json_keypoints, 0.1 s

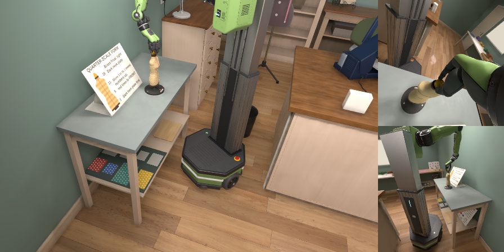R 374 -293 1057, 2 1 -100, -31 95 1, 10, tips 13 29 124, 17 64 126, 7 45 69, -11 42 61. Base. Camera 1221 1092 1811, -50 -59 -64, -79 61 6
{"arm": {"points": [371.6, -294.3, 1177.3, 378.4, -307.1, 1057.3, 369.0, -278.1, 1057.5], "thumb": [12.9, 29.0, 124.5], "index": [17.1, 64.2, 126.1], "middle": [6.7, 44.7, 69.1], "ring": [-10.7, 42.3, 61.0]}, "base": [0.0, 0.0, 0.000]}

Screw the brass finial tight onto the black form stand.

{"arm": {"points": [372.4, -294.7, 1177.2, 377.8, -302.6, 1057.2, 371.7, -283.6, 1057.3], "thumb": [16.9, 28.0, 124.5], "index": [15.0, 64.2, 126.1], "middle": [6.7, 44.7, 68.3], "ring": [-10.7, 42.3, 60.3]}}
